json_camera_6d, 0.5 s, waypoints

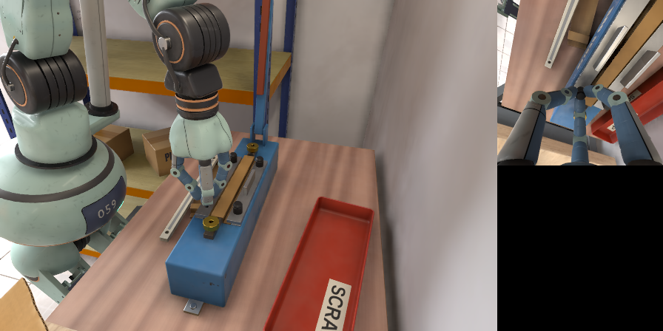R -72 48 559, 0 84 55, 96 15 -23, 8, tips 0 -13 146, 12 7 147, -9 5 145. Base. Camera 453, 1 -84 -54
{"arm": {"position": [-0.072, 0.048, 0.559], "rotation": [0.276, -0.524, 0.805, 0.961, 0.152, -0.231], "gripper": 0.008, "thumb": [0.000, -0.013, 0.146], "index": [0.012, 0.007, 0.147], "middle": [-0.009, 0.005, 0.145]}, "base": [0.000, 0.000, 0.000]}

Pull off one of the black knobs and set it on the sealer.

{"arm": {"position": [-0.072, 0.046, 0.558], "rotation": [0.276, -0.525, 0.805, 0.961, 0.152, -0.231], "gripper": 0.000, "thumb": [0.000, 0.004, 0.136], "index": [-0.011, -0.010, 0.129], "middle": [0.011, -0.004, 0.132]}, "base": [0.000, 0.000, 0.000]}
